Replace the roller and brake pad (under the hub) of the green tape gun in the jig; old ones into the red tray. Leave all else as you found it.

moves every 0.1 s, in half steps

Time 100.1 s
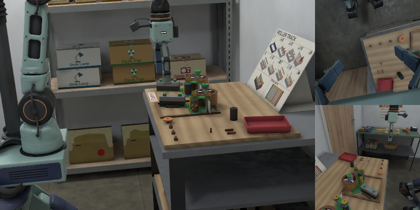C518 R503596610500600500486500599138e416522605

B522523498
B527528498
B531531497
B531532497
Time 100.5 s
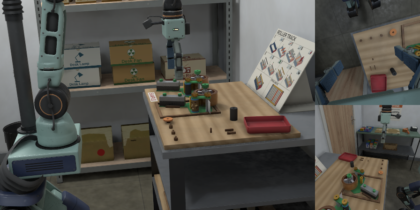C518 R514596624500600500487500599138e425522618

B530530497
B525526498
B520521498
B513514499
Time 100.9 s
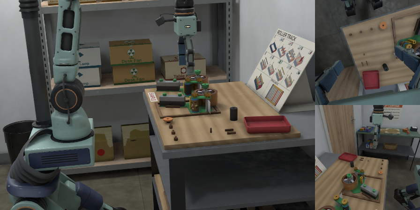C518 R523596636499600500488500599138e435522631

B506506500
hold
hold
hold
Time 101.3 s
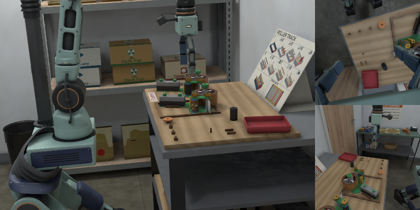C518 R524596636499600500487500599138e436522632

hold
R501504508500514500496
R502508518500532500483
R506518531500560500500
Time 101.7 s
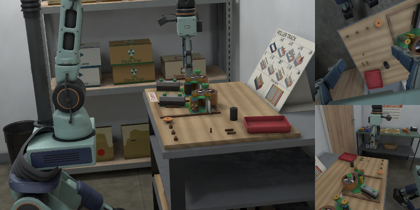C518 R524597639500600500505500600121e436522633

R510524543500584498480
R509528553500598500500
R509528557502606500477
R511530555502610500500
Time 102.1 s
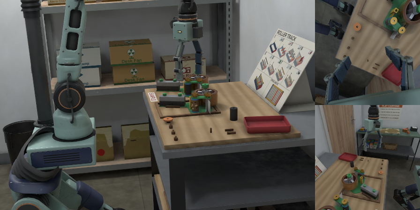C518 R526603650500600500572500570095e440522635

R511528555502608498478
R509530557500610500500
R509530557502612500478
R511528555502608500500
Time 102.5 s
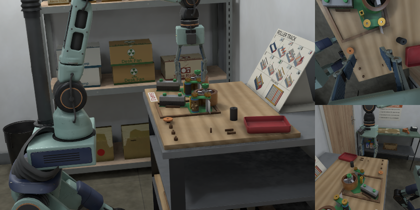C518 R528610662500600500600500495067e445524638

R509528555502608500478
R511530557500610500500
R509528553500604500479
R507520535500572498500
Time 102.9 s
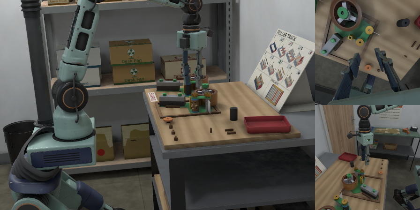C518 R530615673499600500573500432045e450526643

R505510520502542498500
R502504512502526500500
R502504512500522500500
R501506510500520500500e500502516
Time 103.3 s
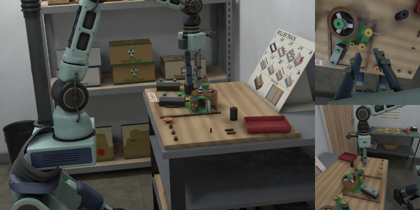C518 R531617677500600500552500414038e451526645

R501508510500520500500e494504535
R502508512500522500500e488508552
R502508512500522500500e486510562
R502508512500524500496e485516570
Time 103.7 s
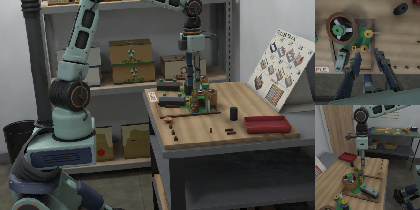C518 R531619679499600500537500407038e449528655

R504508514500528500500e483524585
R504506514500526500500e482528583
R503500508500516498500e488518550
hold
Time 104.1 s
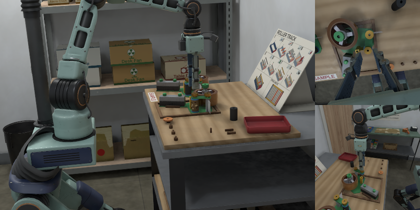C518 R532620682500600500523500403034e446532670

R500500498500500500500
hold
hold
hold
R504518498e504508516
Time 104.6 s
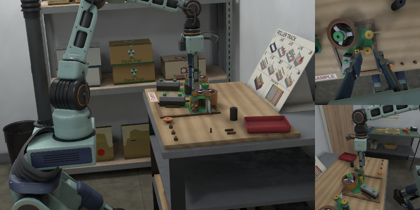C518 R532620682500600500523500403034e446532670

R506536497e508518529
R506540499e507516525
R502532500
R500518500
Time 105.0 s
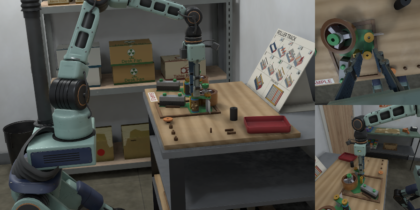C518 R532628681500600500523500403034e448535675

R500506500
hold
R500500500500500500480
hold
hold
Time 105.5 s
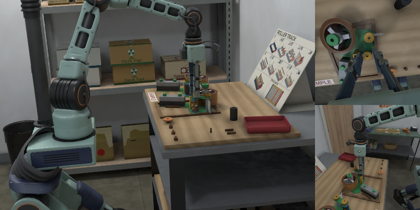C518 R532628681500600500523500403031e448536675

hold
hold
hold
hold
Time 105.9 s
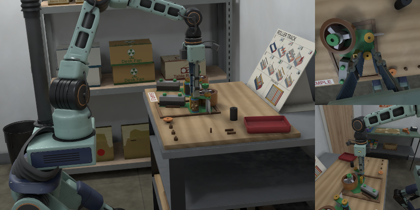C518 R532628682500600500523500403023e448536675

hold
R500500498500454500500
R500500498500408500500
R500500500500390500500
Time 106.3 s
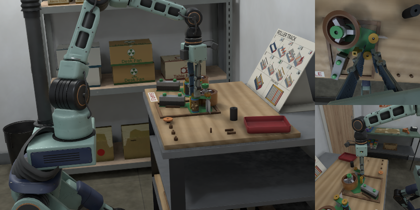C518 R532628682500600500552500415023e448534672

R500500500500386500500
R500498500500388500500
R500498500500388500500
R500498500500390500500
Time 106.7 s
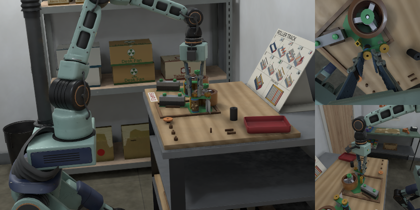C518 R532628682500600500599500483023e450532665

R500498500500388500500
R500498500500388500500
R500498500500390500500
R500498500500388500500e502496486
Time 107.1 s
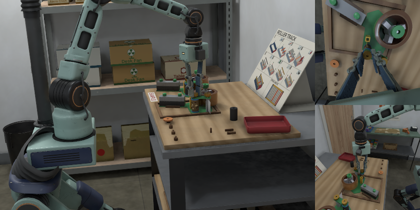C518 R532628682500600500579501561023e452530660

R500498500502388500500
R500498500500390500500
R500498500500388498500
R500498500502388500500
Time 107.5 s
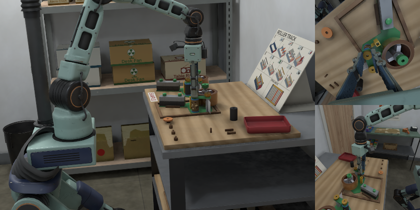C518 R532628682500600500507500600023e453530657

R500498500500388500500
R500498500500388500500
R500498500500390500500
R500498500500390500500
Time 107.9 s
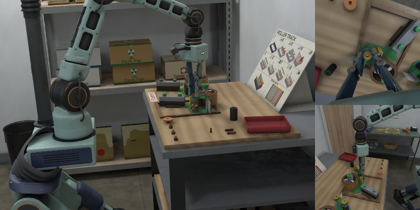C518 R532628682500600500430500572023e454529653

R500498500500390500500
R500498498500390500500
R500498498500386498500e501498492
R500498498500390500500
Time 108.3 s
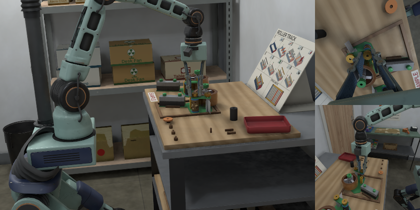C518 R532628681500600500400500496023e455529651

R500498500500390500500
R500498500500388498500
R500498500500390498500
R502498500500390500500
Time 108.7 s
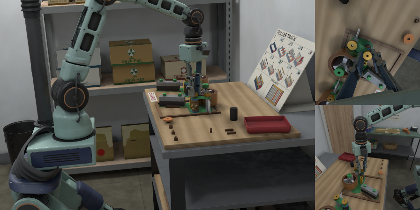C518 R532628681500600500435500424023e456529648

R502498500500390500500
R500498500500388498500
R500498500500394498500
R500498500500424500500
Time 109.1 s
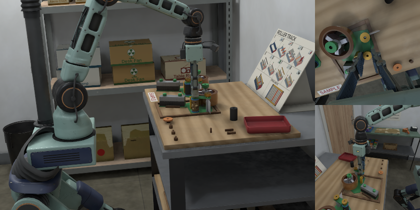C518 R532628682500600500511500401023e458529645

R500500500500452500500
R500500500500468500500e511502478
R500500500500472500500e524506455
R500502500500472500500e533510439
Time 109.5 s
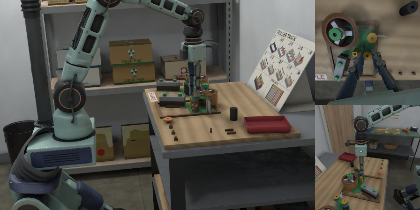C518 R532628681500600500540500408023e460529640

R500500500500472500500e536514437
R500502500500472502500e538520437
R500500500500476500500e535522445
R500498500500486500500
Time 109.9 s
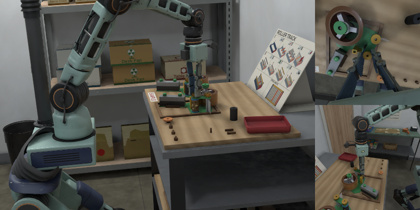C518 R532628682500600500558500418023e468533627

hold
hold
R500500500500500500510
R500500500500500500509
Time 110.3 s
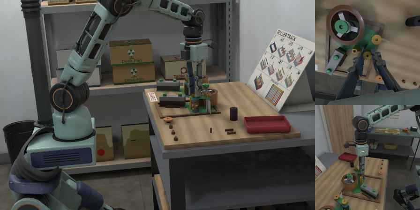C518 R532628681500600500559500419024e469533626

hold
hold
R498500500500514500500
R498500500500556500500
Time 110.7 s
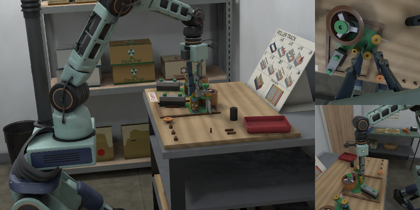C518 R532628681500600500556500417032e468533626

R500500500500594500500
R500500500500610500500
R500500500502610500500
R500498502502610500500
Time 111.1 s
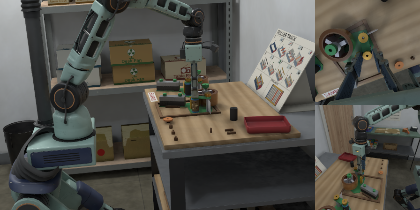C518 R532628681500600500484500401032e465531631

R500498500500612500500
R500500500500610500500
R500500500500610500500
R500500500500610500500
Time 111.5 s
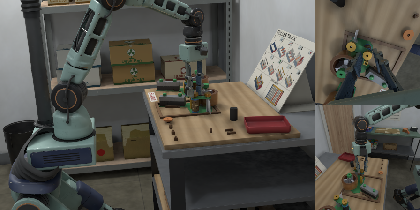C518 R532628681500600500416500446032e463530635

R500500500500610500500
R500500500500612500500
R500500500500612500500
R500500500502612500500
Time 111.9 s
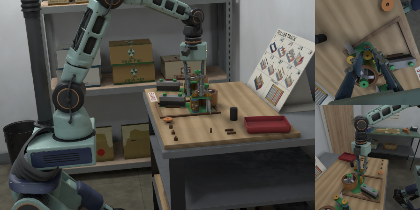C518 R532628682500600500403500526032e461529639

R500500500502612500500
R500500500500612500500
R502500500500612500500
R500500500502612500500
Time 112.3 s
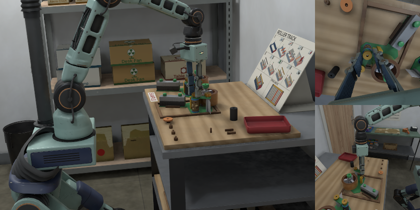C518 R532628681500600500455500589032e459529642

R500500500502612500500
R500500500500610502500
R500500500500612502500
R500500500500612500500
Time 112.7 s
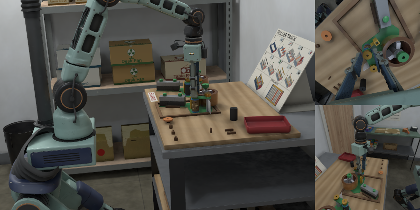C518 R533628681500600500536500593032e458529644

R500500500500612500500
R500500500500610500500
R500500500500612500500
R500500500500610500500
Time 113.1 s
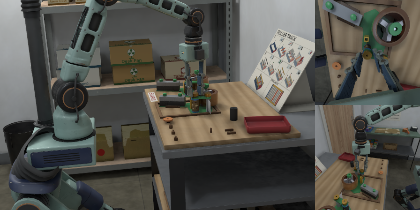C518 R533628681500600500594500535032e457529647

R500500500500610500500
R500500500500612500500
R500500500500612500500
R500500500500612500500
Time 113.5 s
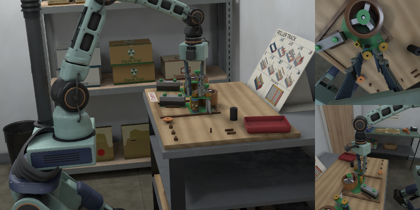C518 R533628681500600500589500454032e456529650

R500500500500596500500
R500500500500554500500
R500500500500520500500
hold
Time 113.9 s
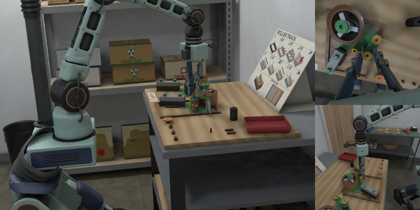C518 R533628681500600500559500420032e455529651

R500500500500498500483
hold
hold
hold
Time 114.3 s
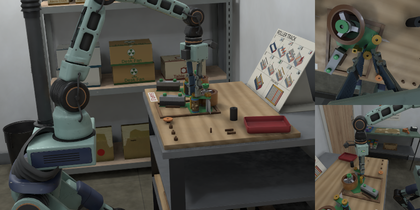C518 R533628681500600500560500420023e455529651

hold
hold
R500500500500486500500
R500500500500444498500
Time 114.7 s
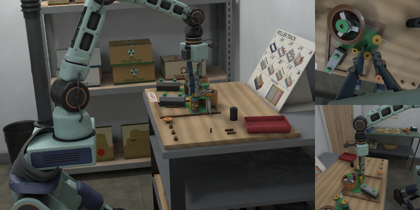C518 R533628681500600500563500423023e455529651

R500500500500408498500
R500500500500394500500
R500500500500390500500
R500500500500386500500
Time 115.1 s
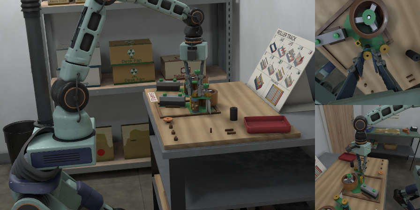C518 R533628681500600500599500486023e456529649

R500500500500388500500e508500481
R500500500500390498500
R500500500500386498500
R500500500500386498500
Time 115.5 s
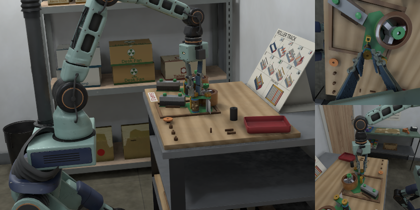C518 R532628681500600500576500565023e458529645

R500500500500388500500
R500500500500388500500
R500500500500390500500
R500500500500390500500
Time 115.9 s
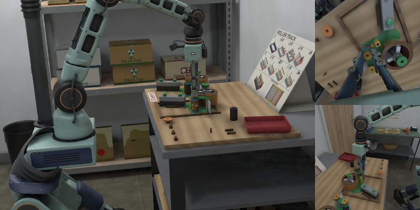C518 R532628681500600500504500600023e459529643

R500500500500386500500
R500500500500386498500
R500500500500388498500
R500500500498390500500
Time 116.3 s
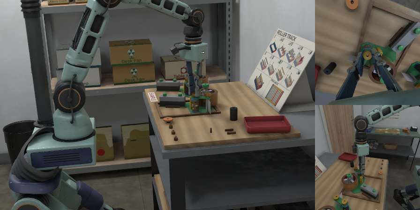C518 R532628681500600500428500570023e460529640

R500500500498388500500
R500500500500388498500
R500500500500386500500
R500500500500388500500
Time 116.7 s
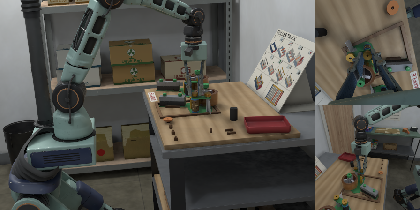C518 R532628681500600500400500503023e462530637

R500500500500390498500
R500500500500390498500e511504478
R500500500500386500500
R500500500500390500500
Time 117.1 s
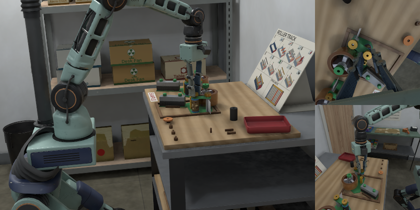C518 R533628681500600500439500421023e464531633

R500500500500390500500
R500502500500386500500
R498502500500388500500
R498502500500392500500
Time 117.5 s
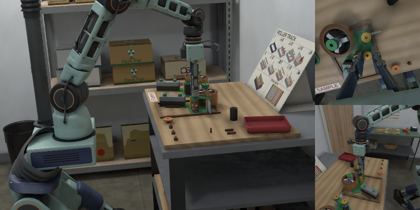C518 R533628681500600500518500402023e467532629

R498502500500404500500
R500502500500444500500
hold
R500502500500498500500
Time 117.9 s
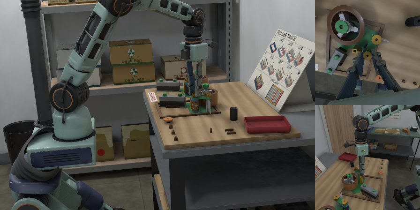C518 R532628681500600500559500419023e469533626

hold
R498502500500500500510
R498502500500502500509
hold
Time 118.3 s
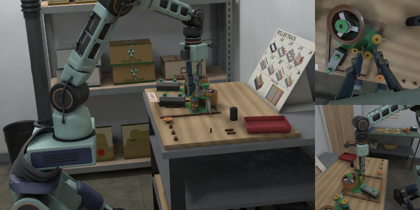C518 R532628682500600500559500419032e468533626

hold
R502498500500514500500
R502498500500554500500
R500500500500594500500
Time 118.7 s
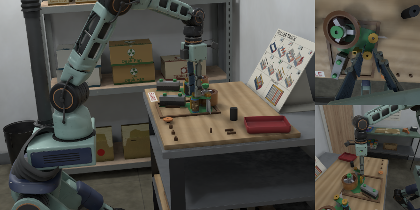C518 R533628681500600500544500410032e468533627

R498500500500610500500
R500500500500612500500
R500500500500610500500
R500500500500612500500
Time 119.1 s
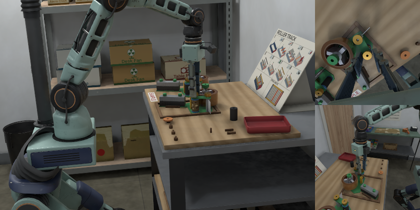C518 R532628681500600500454500411032e464531632

R500500500500610500500
R500500500500612500500
R500500500500614500500
R500498500500610500500
